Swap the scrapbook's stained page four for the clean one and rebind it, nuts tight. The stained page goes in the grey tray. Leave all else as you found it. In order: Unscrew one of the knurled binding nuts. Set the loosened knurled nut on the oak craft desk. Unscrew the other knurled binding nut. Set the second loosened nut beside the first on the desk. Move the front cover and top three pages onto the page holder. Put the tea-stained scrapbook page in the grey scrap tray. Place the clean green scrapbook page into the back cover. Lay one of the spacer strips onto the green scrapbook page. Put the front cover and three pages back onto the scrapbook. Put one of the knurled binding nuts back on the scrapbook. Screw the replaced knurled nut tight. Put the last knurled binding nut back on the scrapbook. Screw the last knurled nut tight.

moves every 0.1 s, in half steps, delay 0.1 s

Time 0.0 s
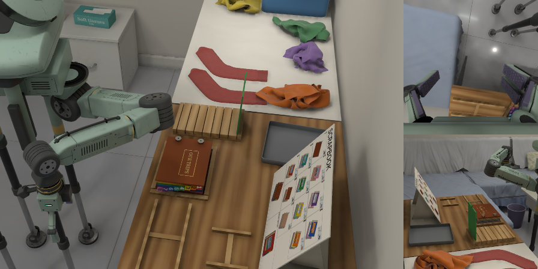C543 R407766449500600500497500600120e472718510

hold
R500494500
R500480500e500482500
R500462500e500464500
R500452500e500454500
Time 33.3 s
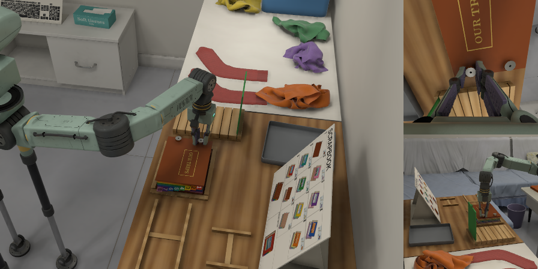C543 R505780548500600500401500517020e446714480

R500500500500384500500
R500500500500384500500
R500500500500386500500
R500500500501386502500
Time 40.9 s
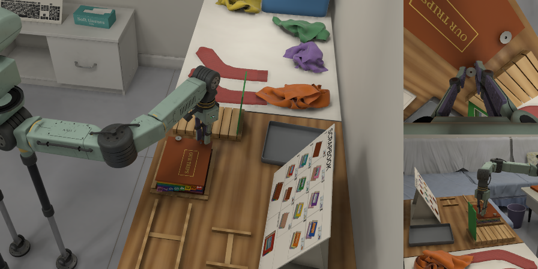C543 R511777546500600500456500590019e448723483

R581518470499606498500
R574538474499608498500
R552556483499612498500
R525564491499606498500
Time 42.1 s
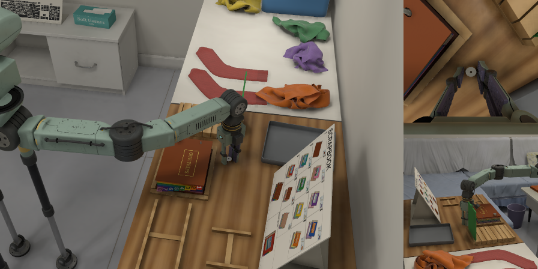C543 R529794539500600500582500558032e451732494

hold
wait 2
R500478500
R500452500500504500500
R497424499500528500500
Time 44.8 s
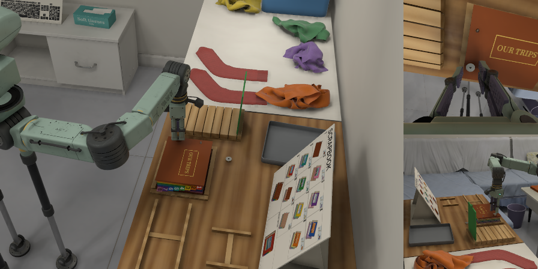C543 R485776551500600500487500401032e442716471

R500530500500576500478
R498516501500548500500
R500506500
hold
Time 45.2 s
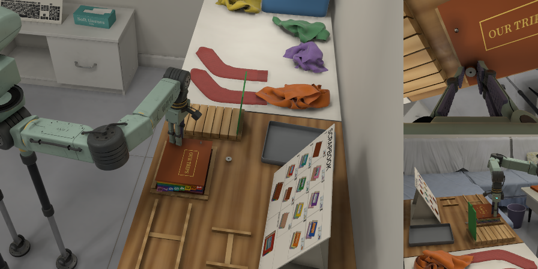C543 R485781551499600500453500412020e443717471

hold
hold
hold
hold
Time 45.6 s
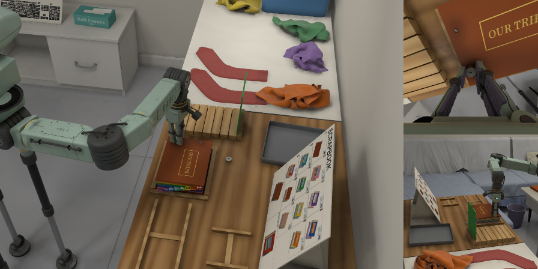C543 R485781551500600500453500412019e443717471

hold
hold
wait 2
R501498502500454500500
R501498502500408500500e502516499
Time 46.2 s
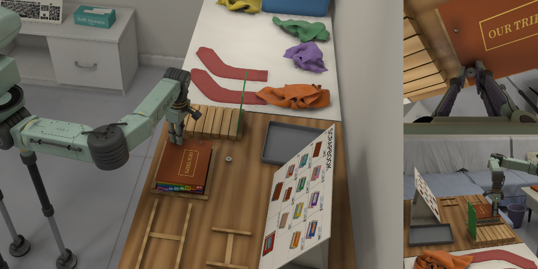C543 R485781551499600500464500407019e443717472

R501500502502388499500
R500500500502384499500
R500500500500384500500
R500500500500386500500
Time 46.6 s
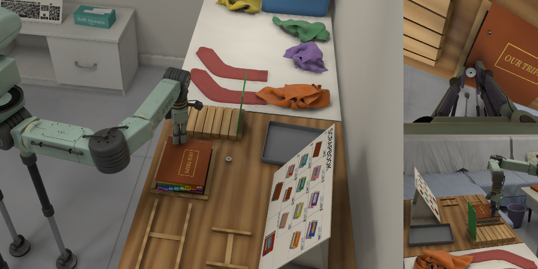C543 R485781551500600500545500411019e443720471

R500500500502388499500
R500500500502384499500
R500500500500384500500
R501500502500386500500
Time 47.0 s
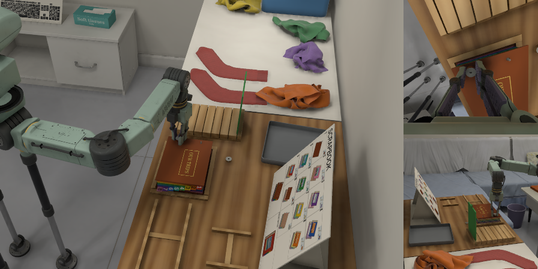C543 R485781551500600500596500471019e443722471

R501500502500384500500
R500500500500386500500
R500500500500384500500
R500500500500384500500e502518499
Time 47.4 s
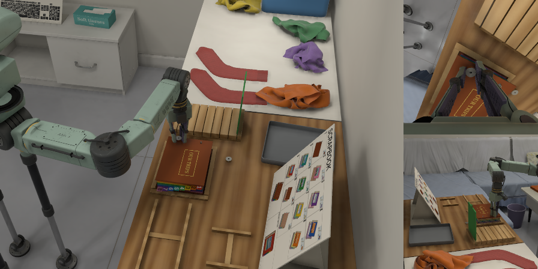C543 R485780551500600500585500553019e443724471

R501500502500386500500
R501500502500386500500
R501500502500386500500
R500500500500386500500
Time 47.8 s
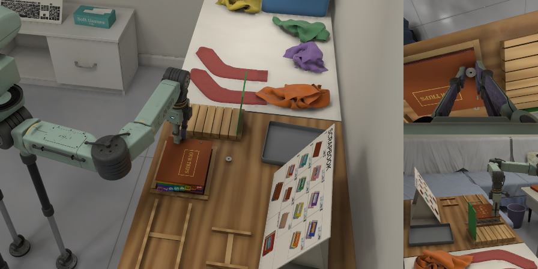C543 R485780551500600500517500598019e444726471

R498500501500386500500
R498500501500386500500
R499500503500384500500
R499500503500392500500
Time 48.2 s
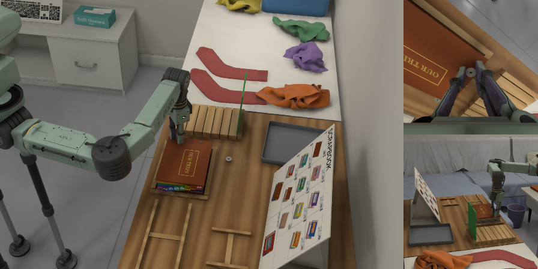C543 R485780551500600500440500580019e444727471

R498500501500430500500
hold
hold
R498500501500500500500
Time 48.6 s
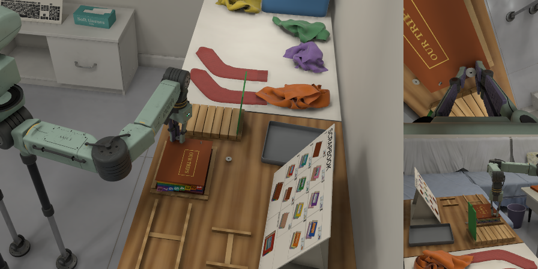C543 R485780551500600500418500557019e444727471

hold
R499500503500500500510
R498500501500502500500
R500498500500510500500
R502498499500548500500e500504500
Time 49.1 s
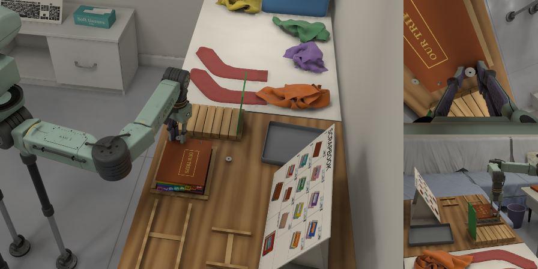C543 R485780551500600500419500559029e444727471

R500500500500590500500
R500500500500612500500
R500498500500612500500
R500500500500614500500
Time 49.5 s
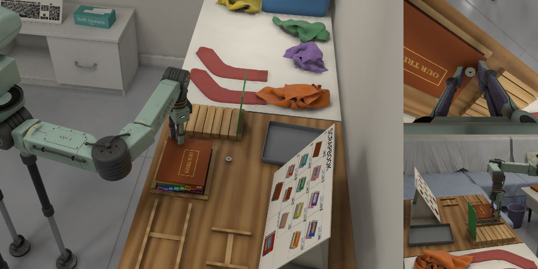C543 R485780551500600500479500598029e444726471

R500502500500614500500
R500500500500616500500
R500500500500614500500e500500500
R500500500500616500500
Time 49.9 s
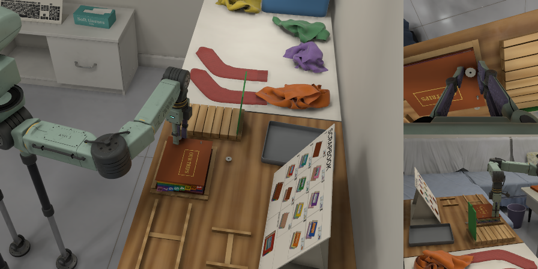C543 R485780551500600499558500581029e444725471

R500500500500614500500
R500500500500616500500
R500500500502614499500
R500500500502614499500
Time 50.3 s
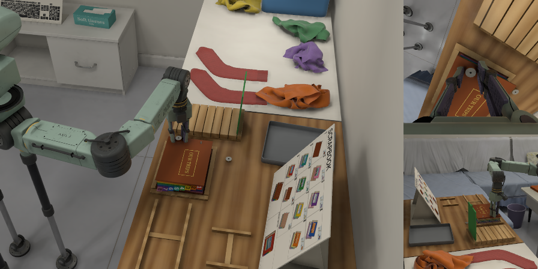C543 R485780551500600500599500512029e443723471

R500500500500614500500
R500500500500614500500
R500500500500616500500e500498500
R500500500500616500500
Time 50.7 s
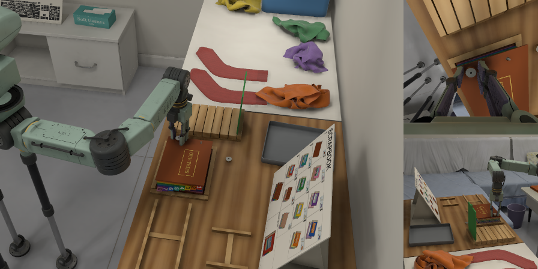C543 R485780551500600500575500434029e443722471

R500500500500614500500
R500498500500612500500
R500500500500614500500
R500500500500614500500
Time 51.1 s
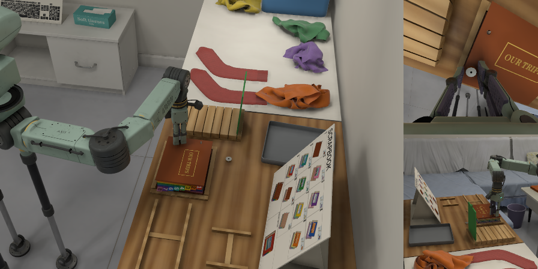C543 R485780551500600500502500400029e443719472

R500500500500614500500
R500500500500614500500
R500500500500616500500
R500500500500614500500
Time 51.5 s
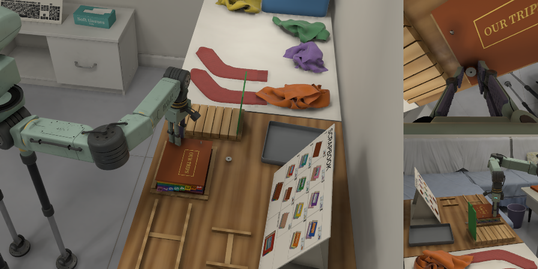C543 R485780551500600500428500431029e443716472

R500500500500616500500
R499500498500614500500e497490499
R500498500500606500485
R500500500500568500500
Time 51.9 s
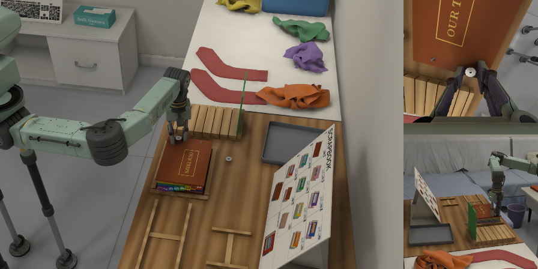C543 R485780551500600500400500506029e442713472

R500500500500516500500
R500500500500456500500
R500500500500410500500
R500500500500390500500
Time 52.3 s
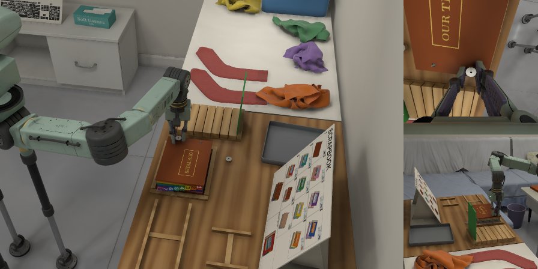C543 R485780551500600500401500484019e442714472

R500500500500386500500
R500500500500386500500
R500500500500386500500
R500500500500386500500
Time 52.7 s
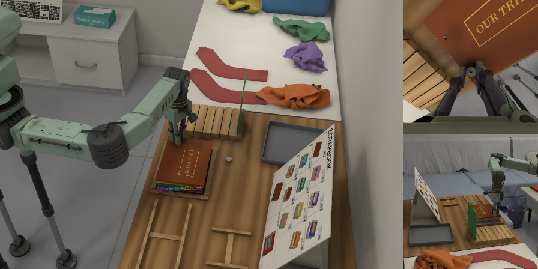C543 R485780551500600500446500416019e443717472

R500500500500386500500
R502500499500386500500e502518499
R502500499500384500500
R502500499500384500500
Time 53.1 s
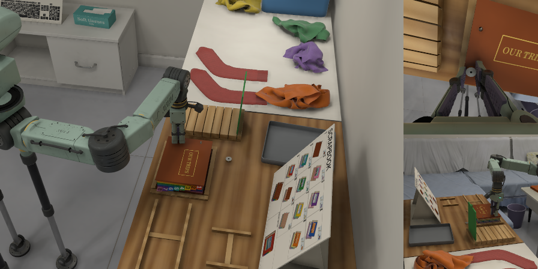C543 R485780551500600500525500403019e443720471

R502500499500386500500
R500500500500386500500
R500500500500384500500
R500500500500386500500
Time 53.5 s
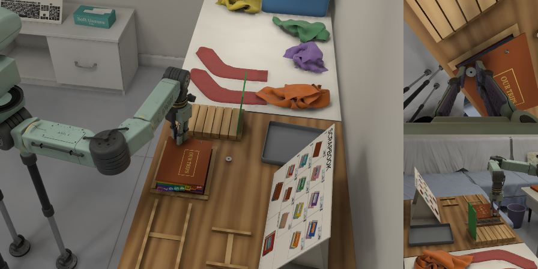C543 R485780551500600500589500455019e443722471

R501500502500388500500
R501500502500384500500
R501500502500384500500
R501500502501386502500
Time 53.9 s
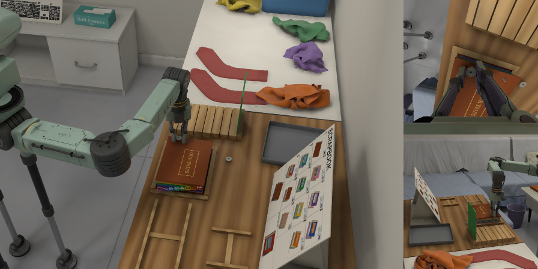C543 R485780551500600499594500534019e443723471

R501500502501386502500
R501500502500384500500
R499500503500384500500e501518497
R499500503500384500500
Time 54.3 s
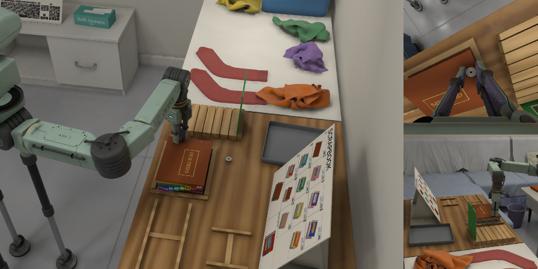C543 R485780551500600499538500592019e444726471

R499500503501384502500
R498500501501384502500
R498500501500386500500
R498500501500386500500
